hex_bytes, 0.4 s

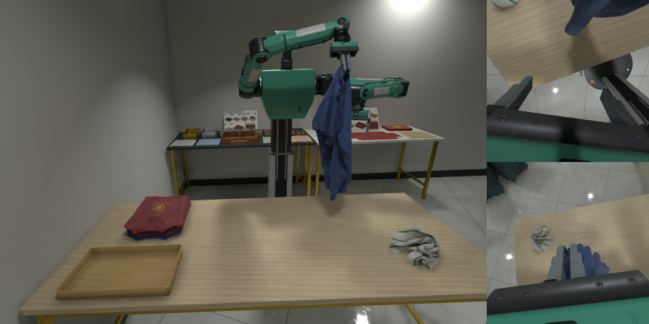R 442 25 1178, 1 82 -57, -100 0 -1, 8. L 577 352 1343, 0 100 -1, -86 1 51, 110. Base. Camera 797, -1 35 94, 100 3 0

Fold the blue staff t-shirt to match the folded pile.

7F67AF7F3800800800F348008017FF8008008000018047AE7FD
